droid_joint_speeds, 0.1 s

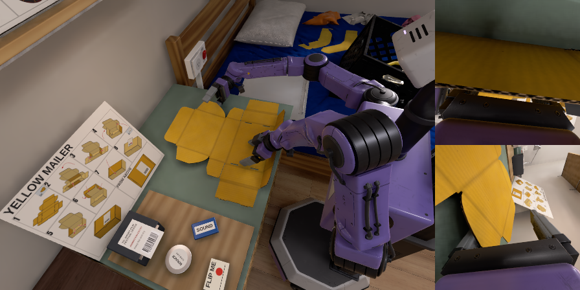R joints 86 43 87 63 7 -68 15, 662 -135 68, 19 96 -22, -2 23 97, 94. L joints 163 -10 48 125 -68 -41 128, 427 -3 21, 63 3 -78, -5 100 0, 90. Torso joints 553. Base. Camera 249 468 751, 33 -50 -80, -89 -44 -10

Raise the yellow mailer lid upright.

[0.00, 0.00, 0.00, 0.00, 0.00, 0.00, 0.00, 0.00, 0.00, 0.00, 0.00, 0.00, 0.00, 0.00, 0.00, 0.04, 0.000, 0.000, 0.000, 0.00]
